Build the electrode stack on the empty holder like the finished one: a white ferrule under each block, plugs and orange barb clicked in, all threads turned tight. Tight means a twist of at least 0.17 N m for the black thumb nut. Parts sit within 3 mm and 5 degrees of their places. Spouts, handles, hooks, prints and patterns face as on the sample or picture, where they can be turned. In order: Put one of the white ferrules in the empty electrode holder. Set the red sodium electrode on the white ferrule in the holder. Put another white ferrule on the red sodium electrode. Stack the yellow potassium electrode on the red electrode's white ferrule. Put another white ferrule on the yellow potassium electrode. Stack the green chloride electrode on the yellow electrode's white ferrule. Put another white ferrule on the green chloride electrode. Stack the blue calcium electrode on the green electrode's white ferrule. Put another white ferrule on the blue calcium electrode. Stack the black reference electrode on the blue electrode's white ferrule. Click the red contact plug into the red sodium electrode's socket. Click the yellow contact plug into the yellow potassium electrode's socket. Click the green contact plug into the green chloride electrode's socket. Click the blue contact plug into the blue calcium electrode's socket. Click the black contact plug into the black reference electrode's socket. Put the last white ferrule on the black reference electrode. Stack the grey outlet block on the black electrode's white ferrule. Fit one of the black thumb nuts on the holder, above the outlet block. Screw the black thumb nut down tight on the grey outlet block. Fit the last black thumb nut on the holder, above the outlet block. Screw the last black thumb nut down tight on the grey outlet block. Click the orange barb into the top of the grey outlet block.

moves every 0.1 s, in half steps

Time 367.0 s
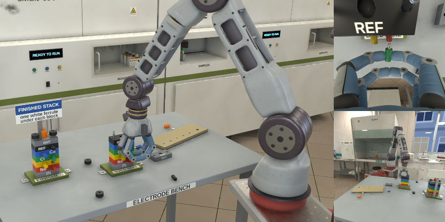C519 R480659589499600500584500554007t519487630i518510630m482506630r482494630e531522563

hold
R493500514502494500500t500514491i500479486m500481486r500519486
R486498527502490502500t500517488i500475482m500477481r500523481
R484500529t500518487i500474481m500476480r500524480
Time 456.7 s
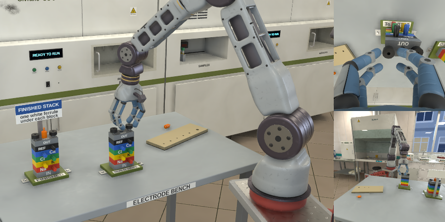C519 R469636611490599510427499432031t519477646i518523646m482523647r482477647e538519564

R492500492500416500500
R496500496500456500500
hold
R500500500
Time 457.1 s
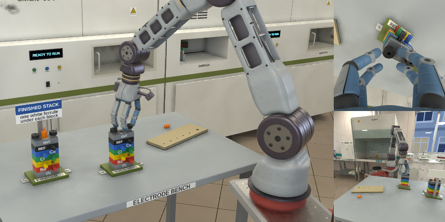C519 R468636610487599505458499409031t519477646i518523646m482523647r482477647e539519565

hold
Rt500503500i500497500m500496500r500504500
R500500500500502500500t500505500i500495500m500495500r500505500
Rm500495500r500505500
Rt500505500i500495500m500495500r500505500
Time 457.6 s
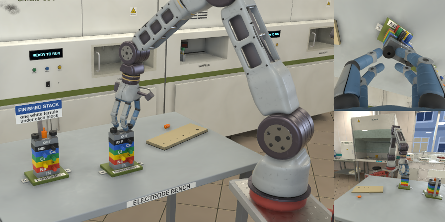C519 R468636610487599505457499410023t519480647i518519647m482519647r482481647e539519565

R500500500500502500500t500502499i500497499m500497499r500503499
R500500500500504500500t500506497i500491496m500491496r500509496
R502500502500528500500t500510496i500485494m500486494r500514494
R506500506500568500500t500511496i500484494m500487495r500513495
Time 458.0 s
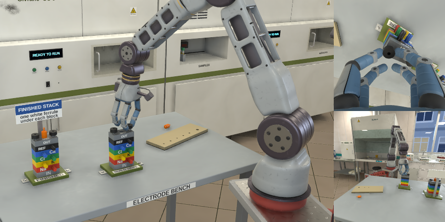C519 R468636610488599506450499413019t519482646i518517646m482509643r482491643e539519564

R510500509500596500500t500512496i500484494m500491497r500509497
R512500509500604500500t500513496
R514500507500606500500i500484494m500493497r500507497
R516500503500608500500t500514495i500482493m500492496r500508496
